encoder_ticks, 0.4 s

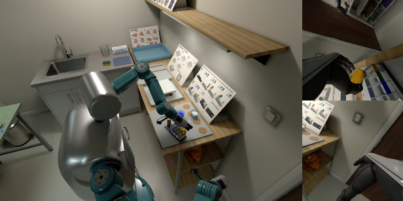R joints 105 73 -110 114 70 -42 55, 495 -292 1027, 0 28 -96, 100 2 0, 71, tips 15 -12 123, 16 105 124, 6 43 74. L joints 115 25 -123 115 43 -51 53, 511 72 1022, 37 28 -88, -61 79 0, 47, tips 15 -15 124, 21 -77 125, 4 -77 125. Torso joints 354. Base. Camera 183 -503 1832, 16 73 -66, 96 -26 -6
3245,2879,795,3350,2840,1565,2671,71,15,-12,123,16,105,124,6,43,74,3359,2331,644,3354,2539,1473,2654,47,15,-15,124,21,-77,125,4,-77,125,354,0,0,2048

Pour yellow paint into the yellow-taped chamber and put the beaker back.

3245,2879,795,3351,2840,1565,2671,71,15,-12,123,16,105,124,6,43,74,3358,2325,643,3359,2527,1458,2661,33,16,-32,122,21,-66,123,4,-71,124,354,0,0,2048
